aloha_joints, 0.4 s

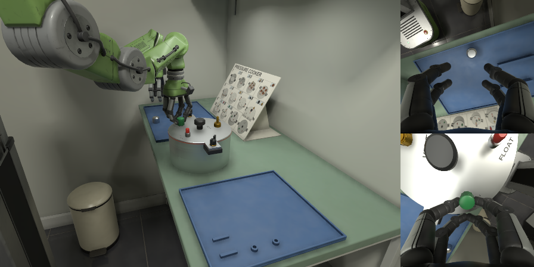R joints -46 15 37 49 136 126 -16, 431 172 144, -1 1 -100, -95 -31 0, 19, tips 17 -18 146, 18 18 146, -18 3 145, -18 -6 145. L joints 38 7 40 60 130 134 -24, 451 491 148, 0 0 -100, 44 90 0, 61, tips 19 38 146, 18 -39 147, -18 -39 146, -18 39 146. Torso joints 845. Base. Camera 141 -639 465, 39 82 -41, 90 -43 -1
[0.665, 0.115, 0.692, 1.039, 2.275, 2.337, -0.420, 0.48, 0.019, 0.038, 0.146, 0.018, -0.039, 0.147, -0.018, -0.039, 0.146, -0.018, 0.039, 0.146, -0.803, 0.264, 0.642, 0.858, 2.381, 2.192, -0.280, 0.15, 0.017, -0.018, 0.146, 0.018, 0.018, 0.146, -0.018, 0.003, 0.145, -0.018, -0.006, 0.145, 0.845, 0.000, 0.000, 0.000]

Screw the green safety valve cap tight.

[0.665, 0.109, 0.697, 1.043, 2.273, 2.341, -0.422, 0.49, 0.019, 0.039, 0.147, 0.018, -0.039, 0.147, -0.018, -0.039, 0.146, -0.018, 0.039, 0.146, -0.777, 0.343, 0.501, 0.940, 2.356, 2.220, 0.641, 0.04, 0.018, 0.013, 0.129, 0.018, -0.023, 0.119, -0.018, -0.035, 0.114, -0.018, 0.034, 0.115, 0.845, 0.000, 0.000, 0.000]
